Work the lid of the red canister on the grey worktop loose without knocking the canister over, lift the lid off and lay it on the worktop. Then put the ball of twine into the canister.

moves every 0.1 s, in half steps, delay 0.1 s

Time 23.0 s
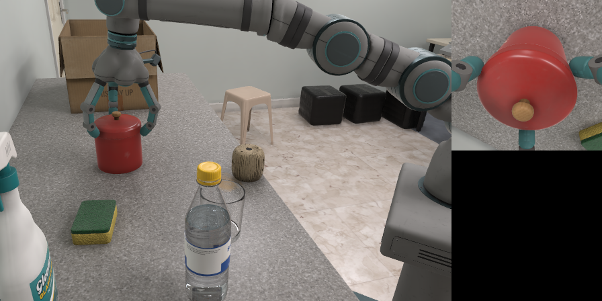C525 R441584457486599501542507410105t500438679i553531679m445532679e556532440

R540478513498500496500
R551480515500500494500
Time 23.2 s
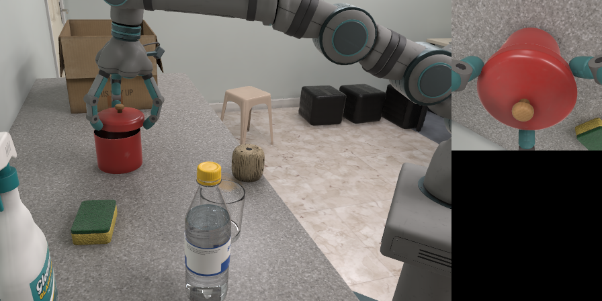C525 R443580458486599501542507410105t500438679i553531679m445532679e558527440

R557488515500500494500
R564492519
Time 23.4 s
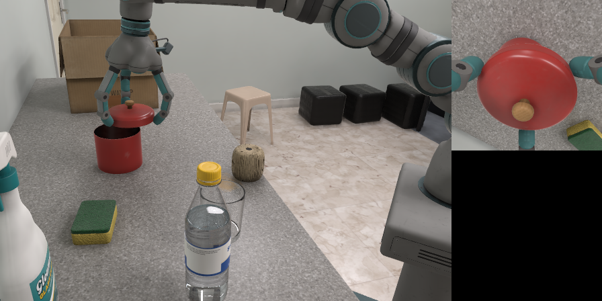C525 R451578460488599501542506410105t500438679i553531679m445532679e563519441

R573496522500500497500
R584498524501500496500
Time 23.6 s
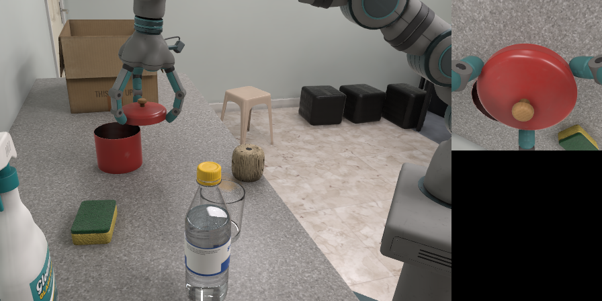C525 R458577462489599501542506410105t500438679i553531679m445532679e569510442

R594502528500500494500
R590524527
